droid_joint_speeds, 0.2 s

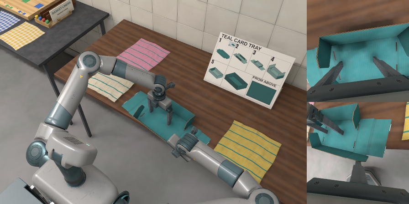R joints 100 54 -95 137 -94 64 -90, 477 -139 49, 21 38 -90, -5 -91 -40, 0. L joints 115 13 -125 89 117 -64 54, 636 52 15, 0 0 -100, -13 -99 0, 120. Torso joints 507. Base. Camera -120 -497 1257, 51 39 -77, 58 -81 -4

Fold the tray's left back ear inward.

[-0.06, -0.06, 0.03, -0.42, 0.14, 0.00, -0.40, 1.00, 0.00, 0.00, 0.00, 0.00, 0.00, 0.00, 0.00, 0.07, 0.000, 0.000, 0.000, 0.00]
